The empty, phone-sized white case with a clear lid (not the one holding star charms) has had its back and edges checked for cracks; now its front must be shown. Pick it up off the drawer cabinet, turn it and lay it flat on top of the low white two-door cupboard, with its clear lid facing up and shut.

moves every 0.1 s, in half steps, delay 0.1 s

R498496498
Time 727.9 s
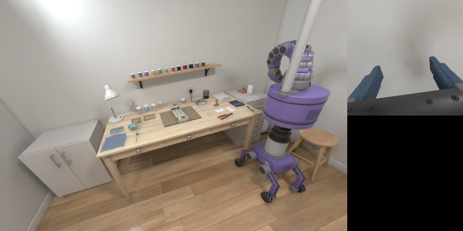C530 R829625601597508521521503402094e741568587

B502497506
B507492520
B512486535
B514483540
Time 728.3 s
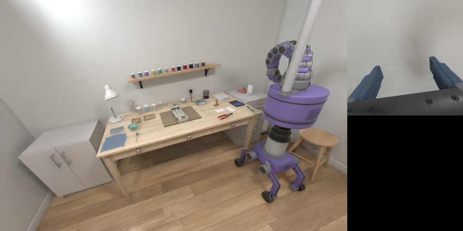C530 R824625610596507527526503404094e737568591

B512486532
B506493516
hold
hold
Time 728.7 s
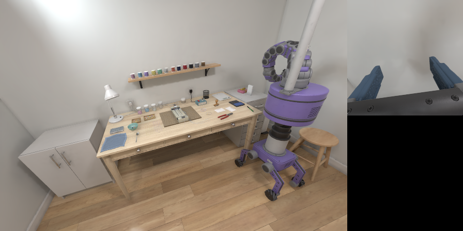C530 R821626620594508532532503405094e734568596

hold
hold
hold
hold
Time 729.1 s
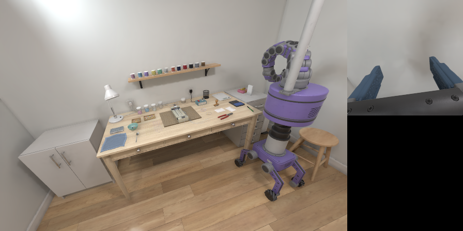C530 R819625619594508532532503405094e733568595

hold
hold
hold
R492494503499500506500
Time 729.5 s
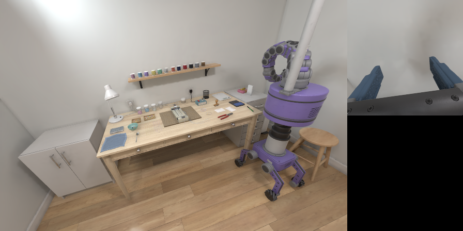C530 R820625619594508532532503405094e734568595

R485490508496500514500
R476486513493500521500
R469484518491500527500
R465482522490500533500
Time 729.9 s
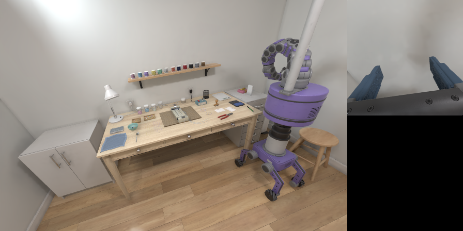C530 R815623622592523531531503405094e730557595

R461482523487500537500
R459480525487500537500
R459482523489500537500
R459480523489500537500
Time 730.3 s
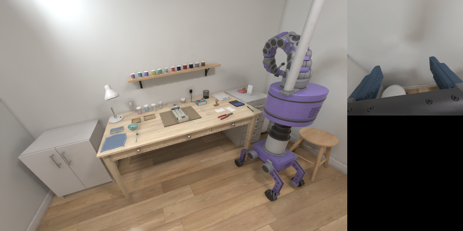C530 R806620628582549528530504405094e730537593

R459482521487500537500
R459486521487500537500
R461490519487502537500e562444492
R459496519487502537500e555462495
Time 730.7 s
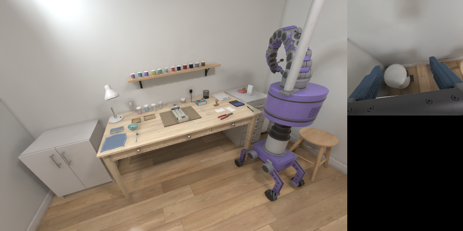C530 R797617634566572523529503404094e742521591

R457502519487500537500e549476496
R455504519489498537500e544486499
R453506520489498537500
R453510522489500537500
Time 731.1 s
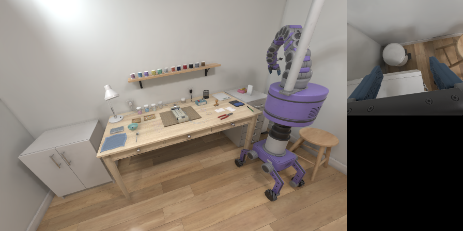C530 R787618640543589516528504404094e752517591

R453518518487500537500
R453520520489498537500
R453520520490498535500
R453524520490500535500
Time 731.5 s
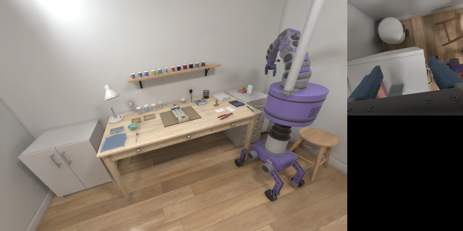C530 R777623644517598507527502404094e756524594

R451530522490500535500
R451532524490498535500
R451534522490498535500
R451536522489500537500
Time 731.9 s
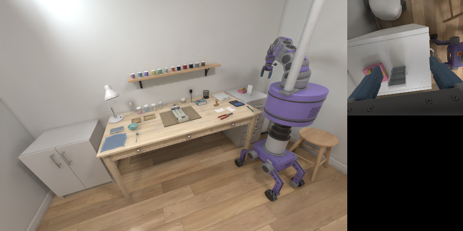C530 R767631650490600498527501404094e754538603

R453534522489500537500
R453534524490500535500e529592540
R453534522492500535500e544590534
R460528517492500533500
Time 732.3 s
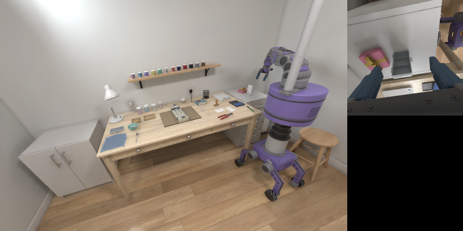C530 R757639655465593490527500404094e760557612

R466522514493502527500
R475516509494502519500e546578506
R484508500497502512500
R492498497499502506500
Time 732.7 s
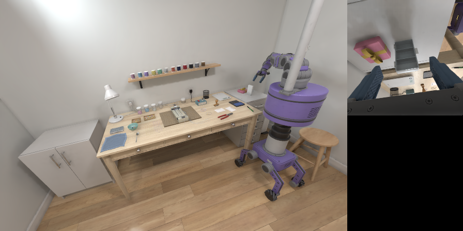C530 R752643658451586486527500404094e767572614

hold
hold
hold
R501498494500500500500
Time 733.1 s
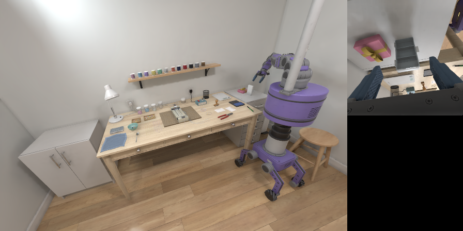C530 R752643658450586486527500404094e768572613

hold
R491504495500500502500
R475516493500500504500e498500504
R467528488500500504500e495492505
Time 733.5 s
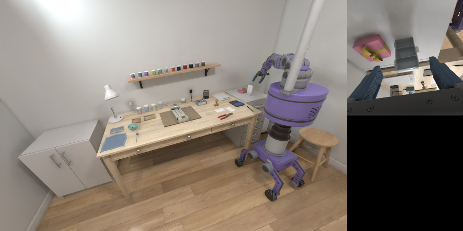C530 R750645658449585486527500404094e768573614

R465530488500500504500e492502503
R467528490
R469530492
R471528490
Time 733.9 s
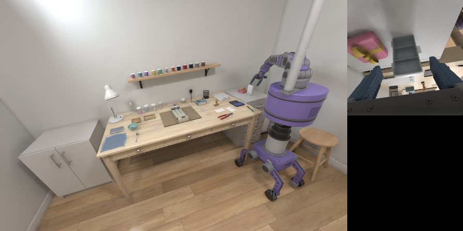C530 R743653655447584485527500404094e765572614

R473528491
R473528489
R475526491
R482516496
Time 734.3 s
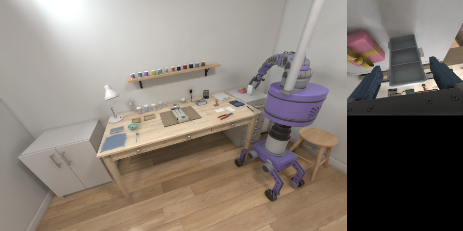C530 R737660654447584485527500404094e762574615

hold
hold
R500496496500500500496
hold
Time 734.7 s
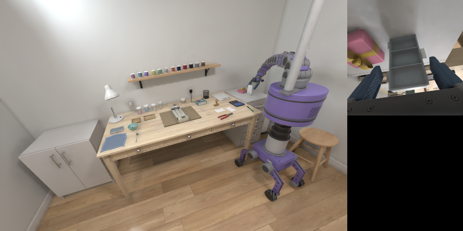C530 R736661654448584485527500404092e761574615

R498498498500500500496
hold
R498496498500500500496
hold
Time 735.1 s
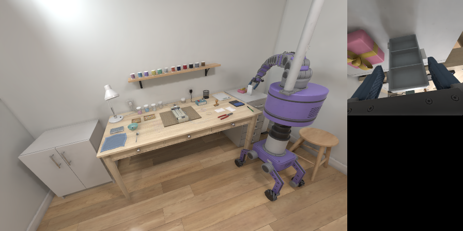C530 R736661654447584485527500404084e761575615

R500496496500500500496
hold
R498498498500500500496
hold
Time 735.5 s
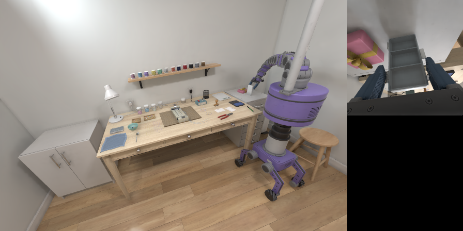C530 R736661654447584485527500404076e761575615

R498496498500500500496
hold
R500496498502500500496
hold
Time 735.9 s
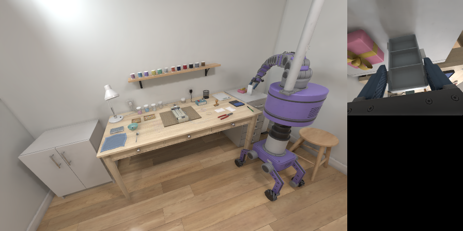C530 R736661654447584485527500404072e761575615

hold
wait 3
R497494496
hold
R499494496
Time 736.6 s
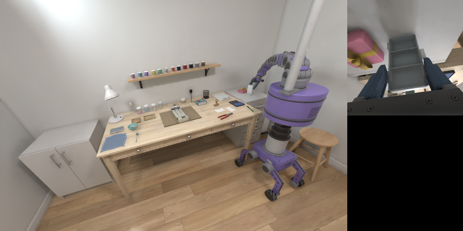C530 R736660653447584485527500404072e761574615

hold
hold
R500480502
R500462504500500498500
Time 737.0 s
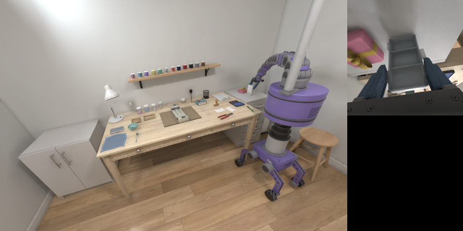C530 R736659654447584486527500404072e761573615

R498452502503498494500
R496452498505496489500
R496468498511494479500
R495490493514492471500
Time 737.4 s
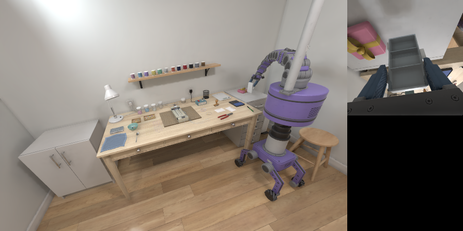C530 R736651654455589488529502404072e757560614

R493498495516490468500
R495498495518490468500
R495498493518490468500
R495498493516492468500
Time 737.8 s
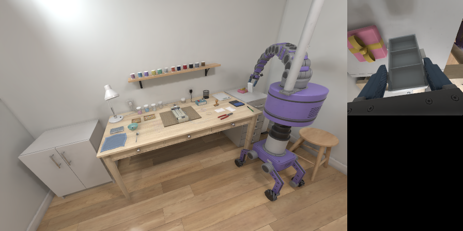C530 R735652653478598497537506407072e745548612

R495496495516492468500
R495496495518490468500
R495496493518490468500
R493496495518492468500
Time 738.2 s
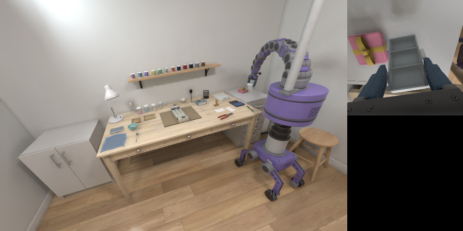C530 R734652652502600510545508411072e731542608

R493496493516492468500
R495492495516492468500
R495494495516490468500
R495494493516490468500
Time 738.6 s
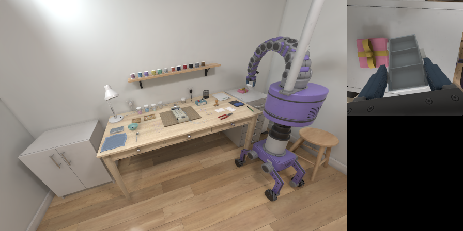C530 R733651652524594522553506415072e714543602

R493492495518492468500
R491492495518492468500
R491492495518490468500
R495492495516492470500
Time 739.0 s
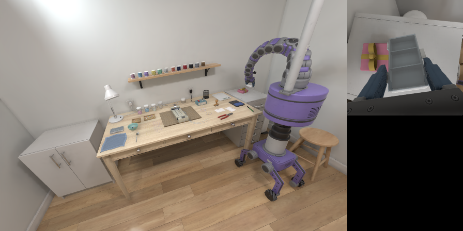C530 R731650651544582537560504420072e700551591

R497490496515494474500
R492490497513494477500
R492492497508496483500
R498494498505498489500
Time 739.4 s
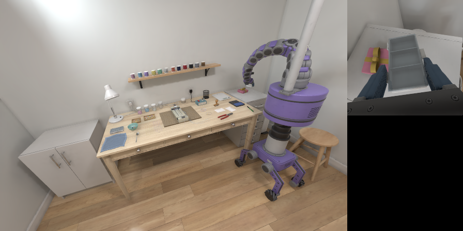C530 R730649650555570546564500423072e692556586

hold
hold
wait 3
R502498496
hold
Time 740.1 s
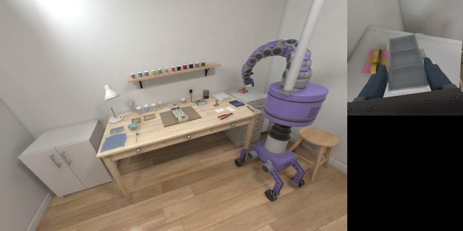C530 R730649650556568546564499423072e692557586

hold
hold
E508499
E532497
E565493
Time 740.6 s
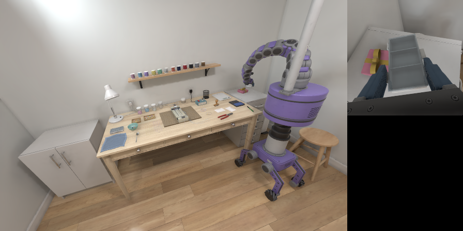C530 R730649650556569546564499423072e692557586

E597490
R500498498 E618488
E622487
E609489
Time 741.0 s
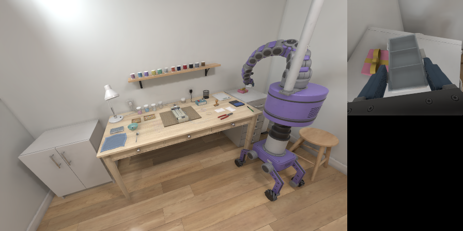C530 R730649650556569546564499423072e692557586

E580492
hold
hold
hold
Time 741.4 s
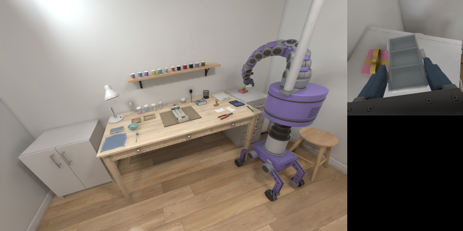C530 R730649650556569546564499423072e692557586

hold
hold
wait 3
B498503500
B496508500
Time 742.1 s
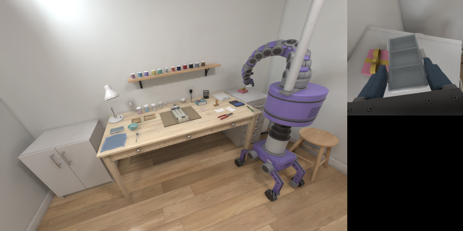C530 R730649650556569546564499423072e691557586

B493513501
B491518501
R495494497502500499500 B489522501
B486526501
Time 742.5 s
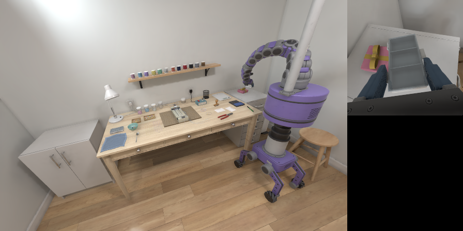C530 R725649645556569547564499423072e685557579

R498496497 B484529501
B482533502
B480536502
B478540502
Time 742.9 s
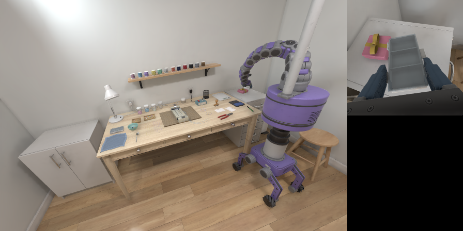C530 R714649634556568547565500424072e673557567

B477544502
B475548502
B473550502
B471553503
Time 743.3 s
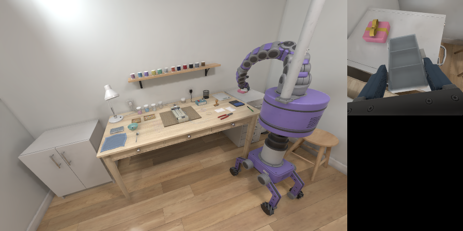C530 R698649618556568547565500424072e657557550

B470555503
B469558503
B468560503
B467561503
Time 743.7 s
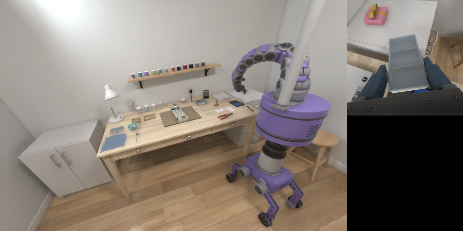C530 R677649597555568548566500425072e637557529

B466563503
B466564503
B466565503
B465565503
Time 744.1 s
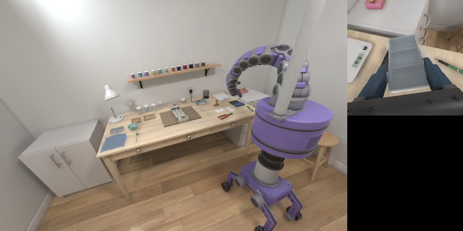C530 R655649574555568548567500425072e615557505

B464566503
B464566503
B465565503
B466564503
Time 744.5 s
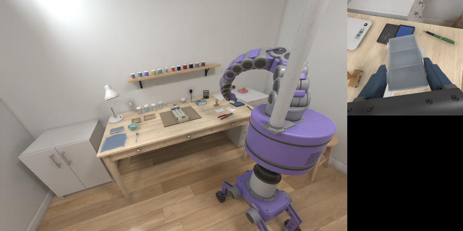C530 R631649549554568549567500426072e592557480

B466563503
B466562503
B467561503
B469560503
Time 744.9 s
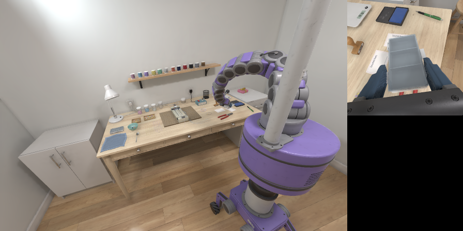C530 R609649526554568549568500427072e571557457

B470557503
B471555502
B472552502
B473549502
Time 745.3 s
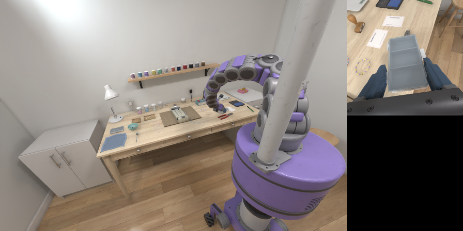C530 R589649504554568550568500427072e553557436

B475546503
B477543502
B479539502
B481535502
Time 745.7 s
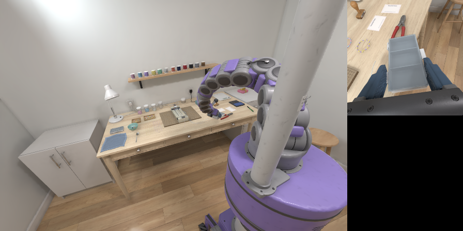C530 R574649487553568550569499428072e538557419

B483532502
B485528501
B487524501
B489520501
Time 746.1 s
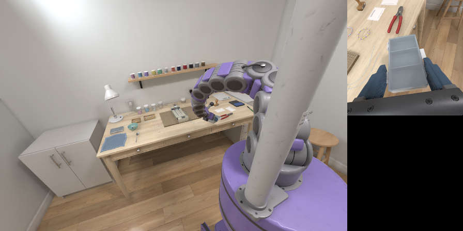C530 R563649475553568550569500428072e529557408

B492515501
B494511500
B497507500
hold
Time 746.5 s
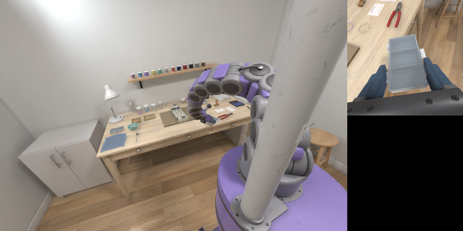C530 R559649470553568550569499428072e525557403

B501502501
B503504501
B505508501
B508512501
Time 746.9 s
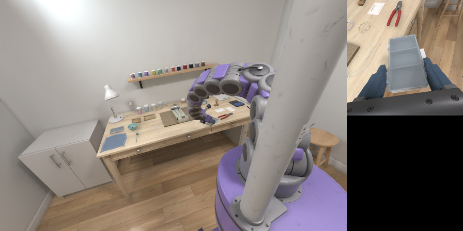C530 R557649470553568551570500428072e522557403

B510516502
B512518502
B513521502
B515524503
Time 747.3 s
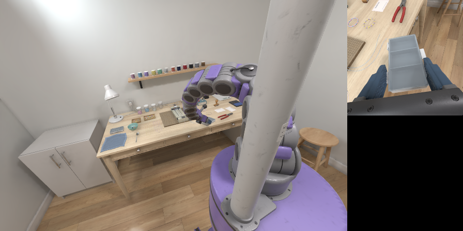C530 R548649472552568551570500429072e512557404

B518527504
B520530504
B521533504
B523536504
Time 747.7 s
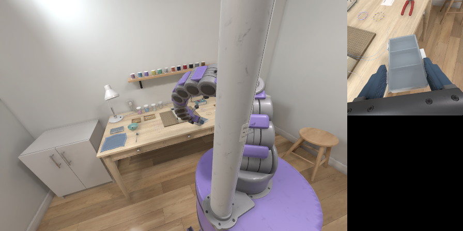C530 R532649474552568551571500429072e496557407

B525538505
B526541505
B528544506
B529546506
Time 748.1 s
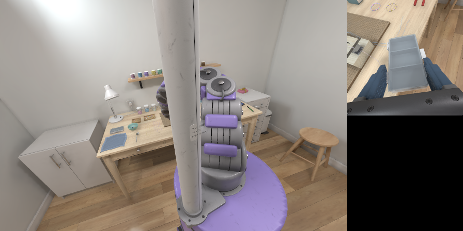C530 R509649477551568552572500430072e474557409

B531548506
B532550506
B534552507
B535554507
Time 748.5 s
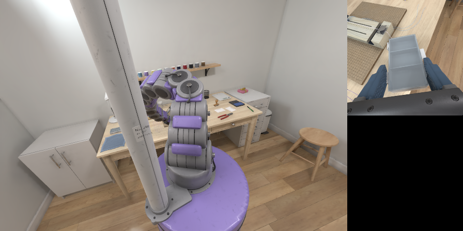C530 R481649480550568553573500432072e446557412

B536556507
B536558507
B537559507
B538560508
